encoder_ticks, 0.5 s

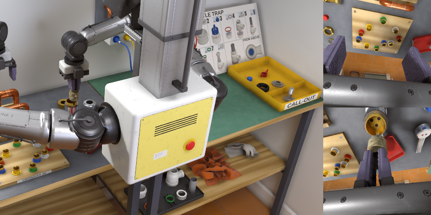R joints 113 4 -102 100 111 -77 93, 415 87 187, 1 0 -100, -4 -100 0, 8. L joints 114 68 -92 113 107 -106 47, 430 360 277, 0 0 -100, 0 -100 0, 94. Torso joints 385. Camera -998 779 1172, 65 -51 -56, -56 -82 11
3331,2099,889,3186,3308,1170,3105,8,3350,2816,1007,3329,3268,848,2586,94,385

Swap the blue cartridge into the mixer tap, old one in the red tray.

3388,2041,905,3375,3315,1259,3456,0,3351,2815,1007,3328,3268,847,2586,94,384
